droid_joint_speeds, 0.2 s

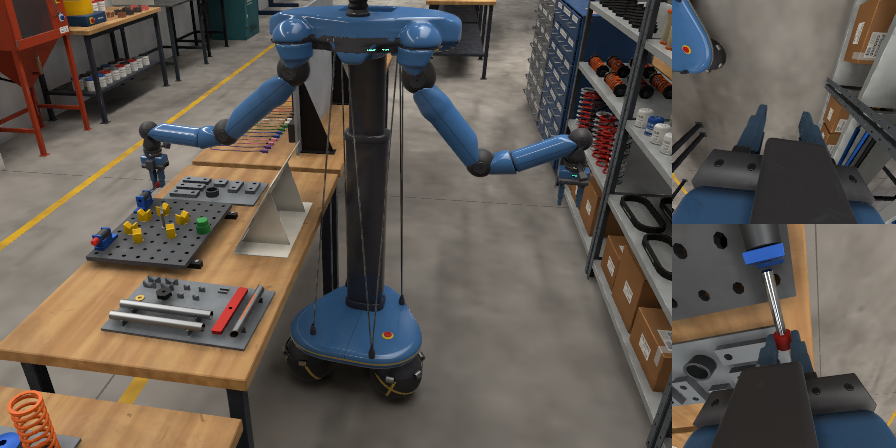R joints 86 42 52 0 -94 -91, 118 -806 78, -1 0 -100, 9 -100 0, 21. L joints 95 32 83 0 -114 85, 37 745 148, 0 1 -100, 0 100 1, 47. Torso joints 694. Base. Camera 1928 480 1028, -84 -25 -48, -28 96 -2

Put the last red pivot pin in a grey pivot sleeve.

[0.01, 0.02, -0.03, 0.01, 0.03, -0.03, 0.89, 0.00, 0.00, 0.00, 0.00, 0.00, 0.00, 0.50, 0.000, 0.000, 0.000, 0.00]
